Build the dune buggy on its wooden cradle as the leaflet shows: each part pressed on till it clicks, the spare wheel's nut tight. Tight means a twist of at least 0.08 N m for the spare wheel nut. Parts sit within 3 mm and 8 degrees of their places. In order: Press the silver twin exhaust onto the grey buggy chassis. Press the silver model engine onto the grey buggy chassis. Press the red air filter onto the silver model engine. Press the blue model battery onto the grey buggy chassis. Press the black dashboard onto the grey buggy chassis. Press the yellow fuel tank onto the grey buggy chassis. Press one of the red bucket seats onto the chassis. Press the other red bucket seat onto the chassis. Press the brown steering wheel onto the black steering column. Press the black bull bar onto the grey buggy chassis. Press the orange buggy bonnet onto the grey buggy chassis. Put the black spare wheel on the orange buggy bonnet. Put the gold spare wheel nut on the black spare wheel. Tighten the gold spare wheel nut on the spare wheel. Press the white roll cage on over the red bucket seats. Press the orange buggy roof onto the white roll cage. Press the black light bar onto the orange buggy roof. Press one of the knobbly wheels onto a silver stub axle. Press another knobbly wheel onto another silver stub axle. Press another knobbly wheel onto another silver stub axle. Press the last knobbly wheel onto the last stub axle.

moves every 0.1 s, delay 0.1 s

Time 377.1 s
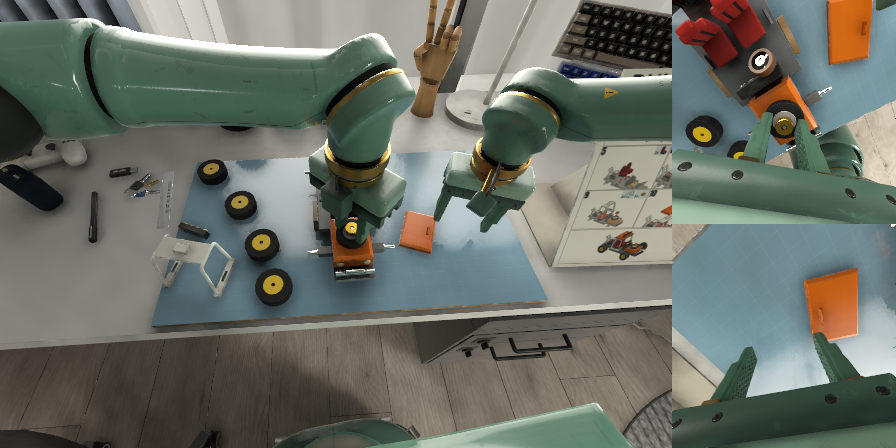C555 R554607322500600500404500529069e617532291 L506593309500600500588500453028e435532294 E491556

L500499500500440501500
L500499499501440500500e499516501
L500500499501440500500
L500500499500440500500
L500499499500440500500
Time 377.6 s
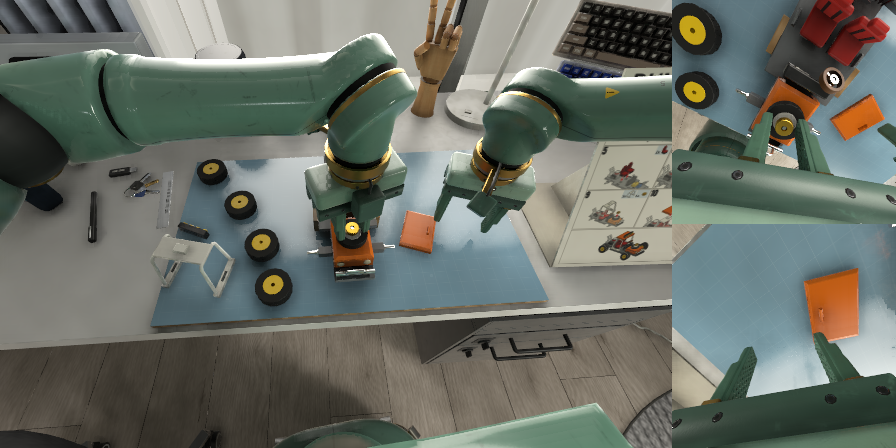C556 R554607321500600500404500529069e617532291 L506592309500600501582499558028e435539294 E491556

L500500499500440500500
L500500500500440500500
L500500500500440500500
L500500499500440500500
L500499499500453500500
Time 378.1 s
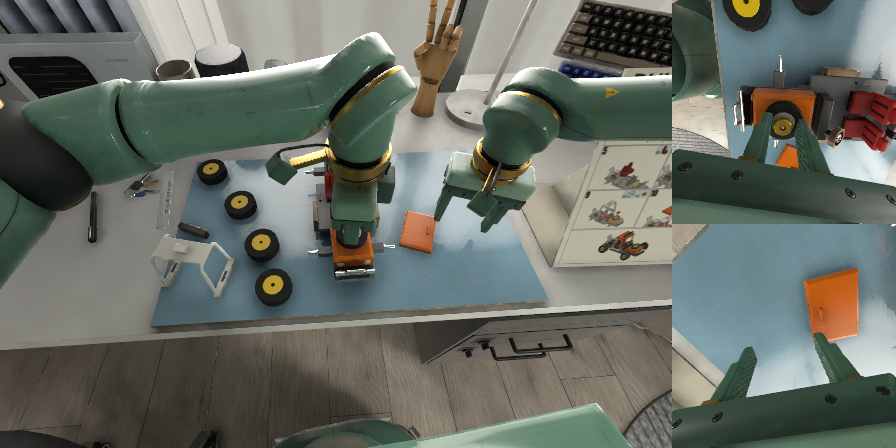C555 R554607321500600500404500529069e617532291 L505593309500600501497499600028e435545294 E491556

L500499499500477500500
hold
L500500500500500500500
hold
hold
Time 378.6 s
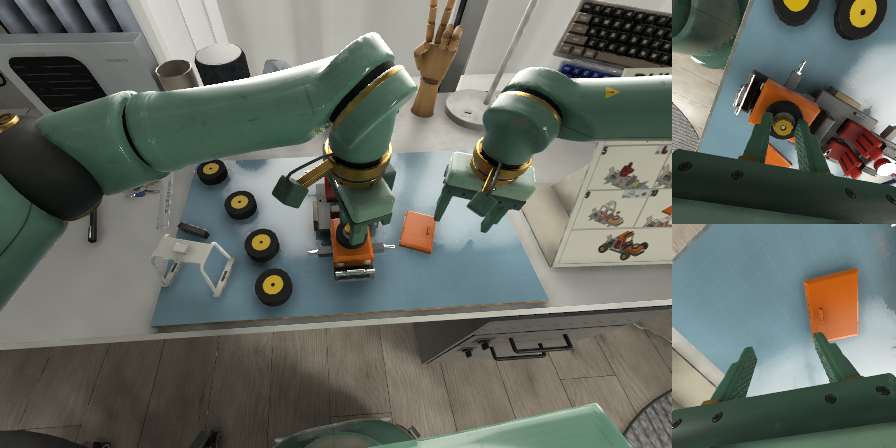C555 R554607321500600500404500529069e617532291 L505593309500600501465499594028e435548294 E491556

L500499499500500500486
hold
hold
hold
L500499499500513500500
L501499499500536500493
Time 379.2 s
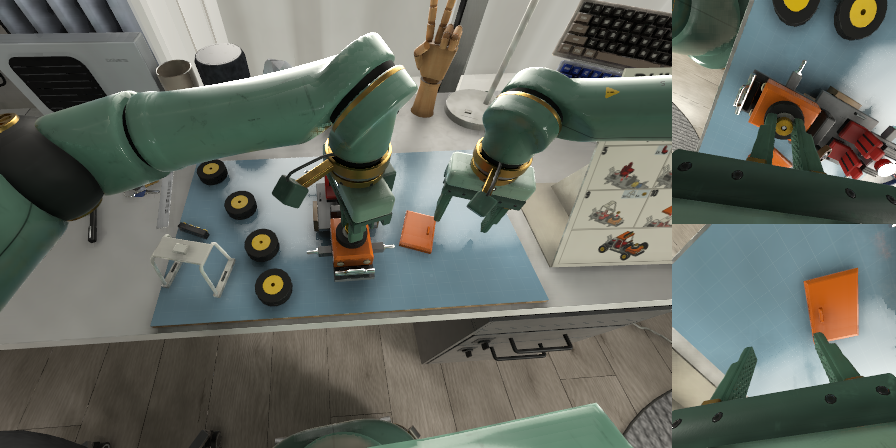C555 R554607321500600500404500529069e617532291 L505593309500600501467499594019e435547294 E491556

L501499499500553500500e499488501
L500499499500558500504
L500499499500559500500
L500499499500559500500
L500499499500559500500
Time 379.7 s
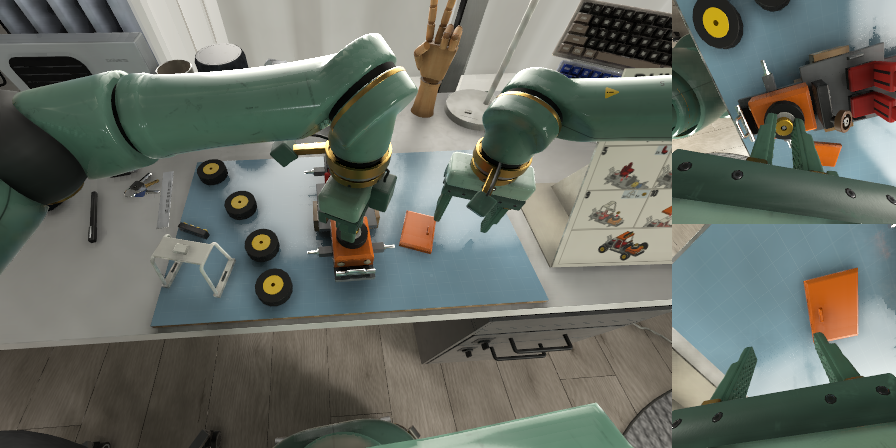C555 R554607321500600500404500529069e617532291 L506593309500600500559500581019e435540294 E491556

L500499499500558500500
L500499499500558500500
L500499499501559500500
L500499499501559500500
L500499499500560500500
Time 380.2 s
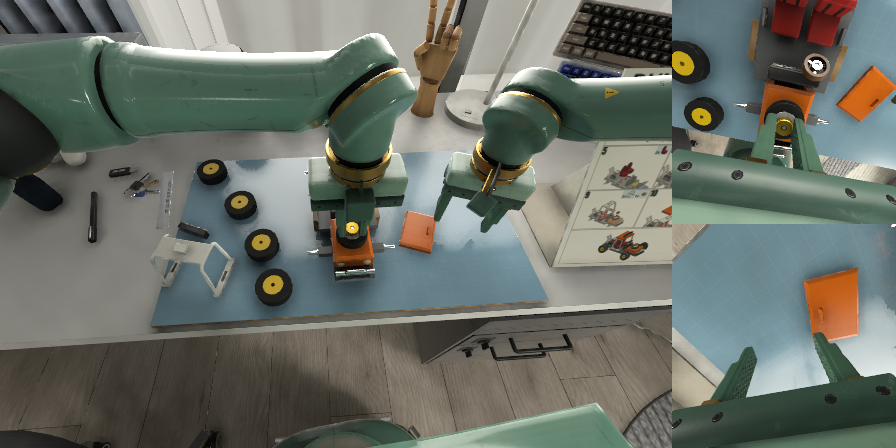C555 R554607321500600500404500529069e617532291 L506593309500600501600500498019e435534294 E491556

L500499500500559500500e501492499
L500499500500558500500
L500499500500546500500
L500499500500523500500
hold
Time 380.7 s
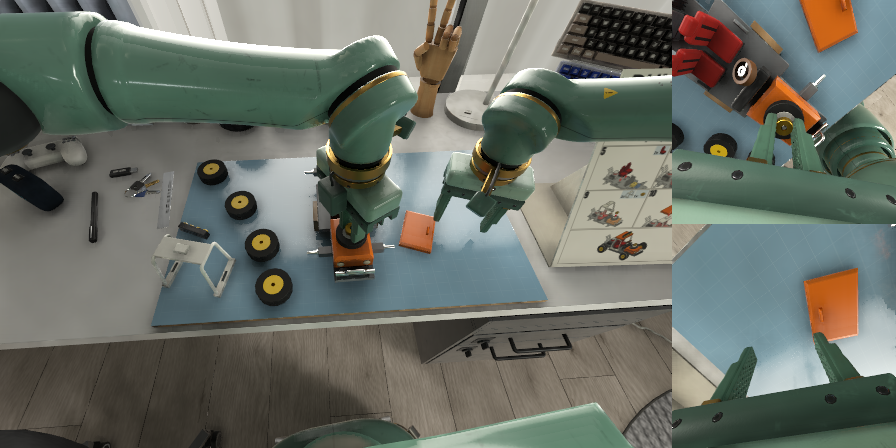C555 R554607322500600500404500529069e617532291 L506593309500600501547501412019e436528294 E491556

hold
L500499500500510500500
L500499500500520500500
L500499500500524500500
L500499500500524500500
